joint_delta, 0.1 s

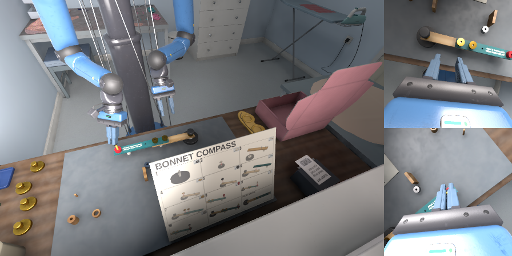R joints -17 -26 122 -26 -81 -120, 348 -233 126, 37 -34 -87, -67 -74 0, 6. L joints -53 -22 122 -20 -78 -137, 321 23 143, 49 -9 -87, -17 -98 0, 38. Torso joints 752. Base. Camera 855 -206 689, -54 38 -75, 53 85 4

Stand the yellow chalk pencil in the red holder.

R500500489499510505497 B500500500
